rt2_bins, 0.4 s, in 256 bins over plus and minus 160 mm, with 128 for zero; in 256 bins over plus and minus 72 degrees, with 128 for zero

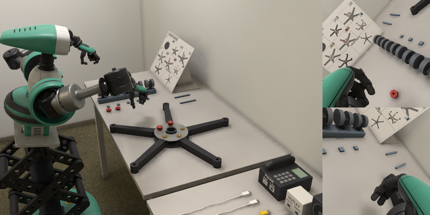R 503 23 91, 0 0 -100, 86 51 0, 45, tips 15 17 124, 24 77 125, 7 77 125, -10 40 66, -21 39 60. L 356 462 182, 1 1 -100, -97 26 -1, 21, tips 17 -22 107, 17 -72 108, 7 -44 75, -9 -40 66, -22 -39 60. Base. Camera 16 -1617 954, 31 83 -46, 93 -37 -3

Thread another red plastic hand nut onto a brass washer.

0 107 169 124 127 128 183 135 128 128 128 128 128 128 128 128 128 128 128 128 128 128 128 128 128 128 128 128 128 199 128 128 128 128 128 128 128 128 128 128 128 128 128 128 128 128 128 128
